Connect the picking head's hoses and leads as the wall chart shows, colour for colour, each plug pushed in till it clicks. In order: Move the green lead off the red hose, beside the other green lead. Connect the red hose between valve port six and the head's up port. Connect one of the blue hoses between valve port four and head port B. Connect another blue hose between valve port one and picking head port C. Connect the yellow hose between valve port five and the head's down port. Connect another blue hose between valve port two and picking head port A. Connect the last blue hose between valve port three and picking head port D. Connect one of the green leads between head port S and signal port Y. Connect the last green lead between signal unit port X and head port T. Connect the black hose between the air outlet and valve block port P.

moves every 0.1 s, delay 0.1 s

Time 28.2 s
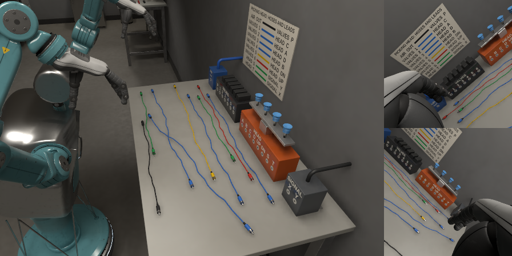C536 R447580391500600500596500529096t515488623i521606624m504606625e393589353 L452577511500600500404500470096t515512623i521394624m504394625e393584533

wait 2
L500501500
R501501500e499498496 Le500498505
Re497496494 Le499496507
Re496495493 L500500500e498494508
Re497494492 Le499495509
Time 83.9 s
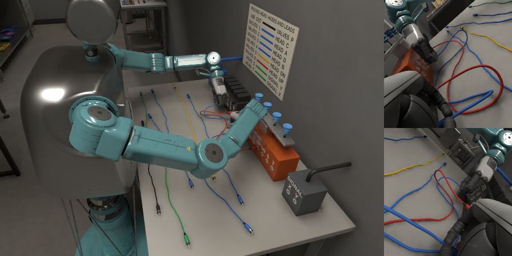C536 R548667472501599510482490598000t518538606i519552608m506545563e513624387 L535667523500600490464509593000t517463606i519447609m506456566e460624549

R505500501 L504500502t501494497i501507496m500499498
R504500501 L504499502
R504500501 L504500501
L504500500
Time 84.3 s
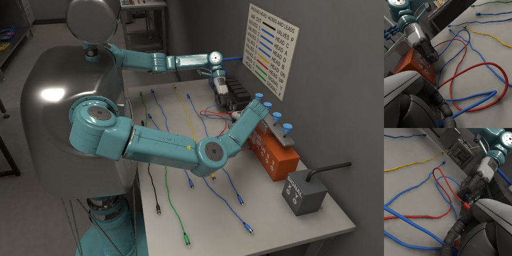C536 R550667472502599510482490598000t518538606i519552608m506545563e513623388 L537667524499599490464509593000t517463606i519448609m506455564e462623548

R503500500 Lt501495498i501505497m500500499
R502500500 Lt501496498i501504497m500501501
Lm500501503
Lm500501504
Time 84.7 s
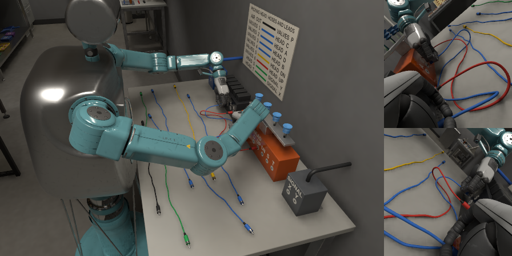C536 R550667472502599510482490598000t518538606i519552608m506545563e513623389 L538667524499599490464509593000t517463606i519448609m507455564e463623547

R502500500 Lt501495498i501505497
R504500500 L504500502t501494498i501506497
R507499501 L506500502t501494497i501506496
R509499501 L508499503t500493497i501507496
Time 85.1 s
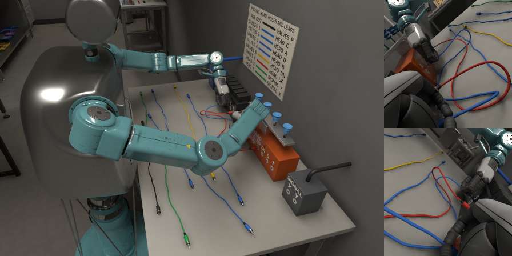C536 R551667473502599510482490598000t518538606i519552608m506545563e513623389 L538667524499599490464509593000t518463606i519447609m507456567e463623547

R510499501 L509499503i501507495
R512500501 L511499503t500492496i502508495
R512500501 L511499503
R509500501 Lt500491496i502509494m500500499
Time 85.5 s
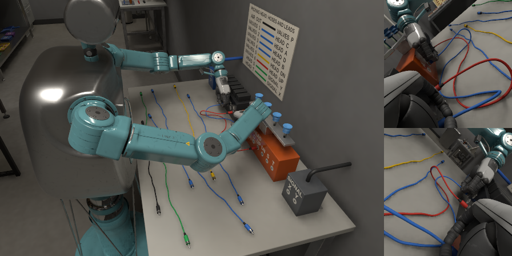C536 R552667473501599510482490598000t519538606i519552608m506545563e513622392 L540667525499599490464509593000t518463606i519447609m507456567e466622545

L506500502
Lt500490495i500510493m500499498
hold
Lt501488494i503512492
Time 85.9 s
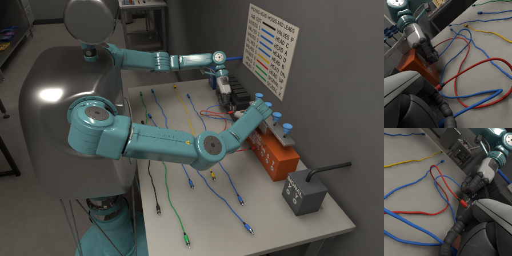C536 R553667473501599510482490598000t519538606i519552608m506545563e513622393 L540667525499599490465509593000t518463606i519447609m507456566e467621544

R506500501 L505500503
R501500500 L502500502t501487493i503513491m500500499
R499500500t500511494m500500501 L500500501t501494497i502507496
R499500500t499507497i501495496m500498503 L499500500t500501500i500501500m500500501
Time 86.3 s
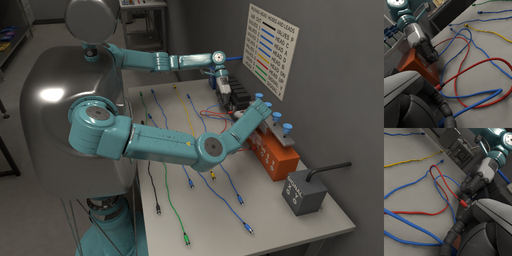C536 R553667473502599511482490598000t519538606i519552608m506545563e514622391 L540667525499600490464509593000t518463606i519447609m507455565e466622545

R496500500t499501500i500502499m500500506 L497500499i499499500m500500501
R492500498t499499500i500504499m500499506e501500492 L492501498t500502500i499498500e492500507
R486498497t499496500i499507499m500500505 L487500497t501500500i499499500
R483495496t500495500i499507500m500500502 L483496496t500501500i500499500
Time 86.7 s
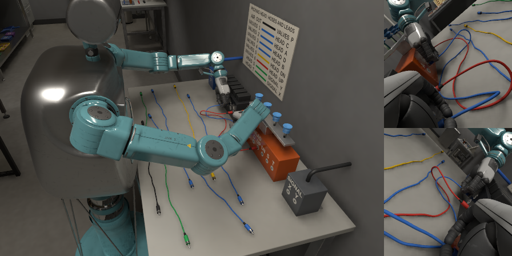C536 R550667472502599510482490598000t518538606i519555607m507544569e514623389 L538667524499600490464509593000t518464606i519446609m507455566e463622547

R484489493499501500500m500500502 L483488497500499500500t500505500i499493499m500500502
R487479489499504501500m500500502 L484478499500497500500
R491476480500509501500 L486476502500492501500t500503500m500502505
R495483470500514501500m500500502 L487484506500486501500
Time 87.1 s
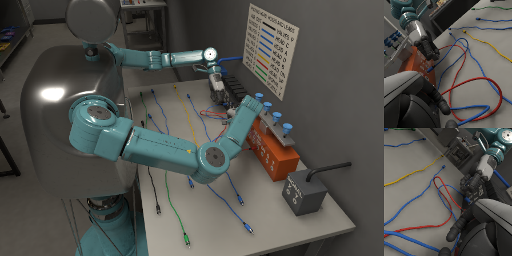C536 R544660469502600510486491599004t518533606i518562608m507543572e514623381 L531660523500600491461509592006t518468606i518440608m507455568e456623553

R499492463499518502500t500499500m500500502 L489492508501482501500t500499500m500500505
R501497461499519502500 L489496508501481501500m500500502
R501498461499519502500 L490497509501481501500m500500502
R501499461499519502500 L490498509501481501500m500500502
